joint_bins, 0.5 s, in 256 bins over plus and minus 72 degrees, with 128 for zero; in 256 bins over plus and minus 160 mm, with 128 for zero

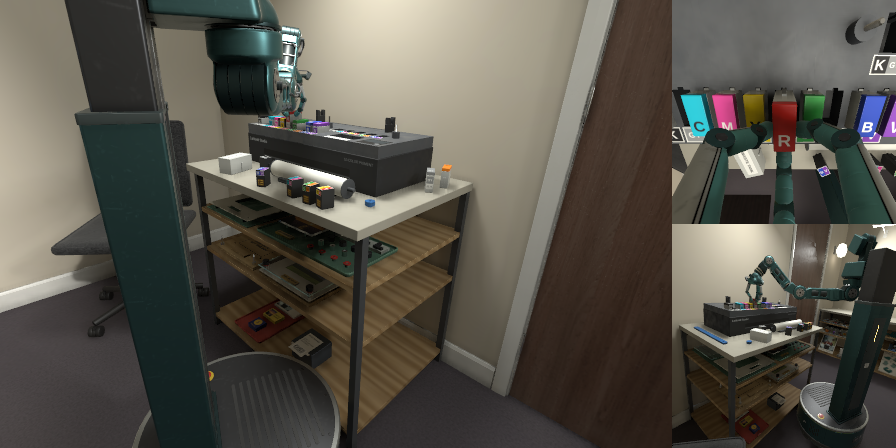R joints -66 79 55 10 -94 166, 316 580 986, 3 1 -100, -11 -99 -1, 22, tips 0 -20 152, 18 10 152, -16 9 152. Torso joints 455. Base. Camera -34 -715 1107, 35 85 -38, 93 -38 2

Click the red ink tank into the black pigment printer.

129 126 128 129 129 128 13 128 128 128 128 128 128 128 128 129 128 128 128 128
